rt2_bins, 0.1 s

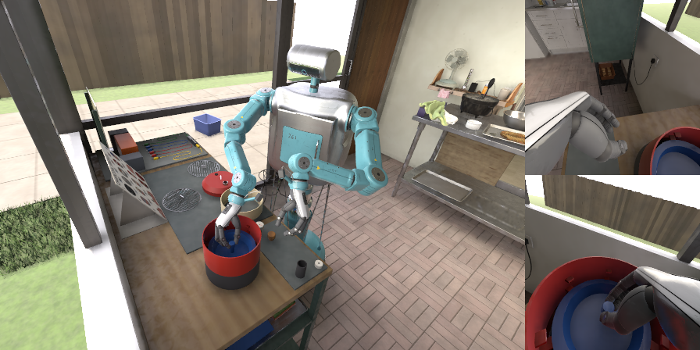R 684 4 139, 18 38 -91, 90 -43 0, 14, tips 15 33 123, 20 63 125, 4 60 124. L 598 153 222, 46 -40 -79, -20 -92 34, 25, tips 15 -27 124, 21 -67 126, 4 -67 125. Base. Camera 1184 386 832, -73 -41 -55, -51 86 5

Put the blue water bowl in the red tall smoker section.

0 128 128 128 128 128 132 216 129 127 128 128 130 128 128 130 128 128 128 128 128 128 128 187 128 128 128 128 128 128 128 128 128 128 128 128
